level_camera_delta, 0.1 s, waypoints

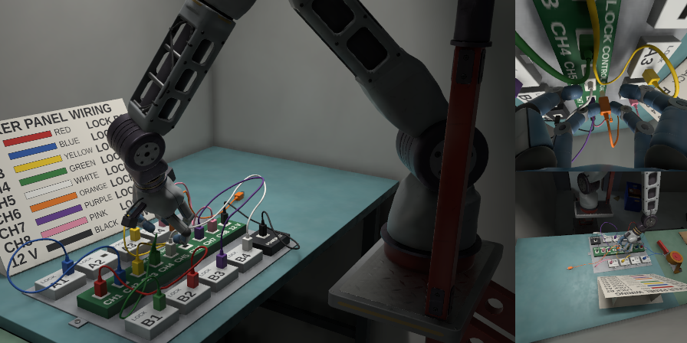R -168 474 1065, 13 86 50, -88 -14 46, 46, tips 18 -30 130, 18 31 129, -18 19 146, -18 -8 143. Base. Camera 533, 0 31 95, 100 -1 0

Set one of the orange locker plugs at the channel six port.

R521507500500500500501t500501500i500500500m500487495r500512495 B500500499
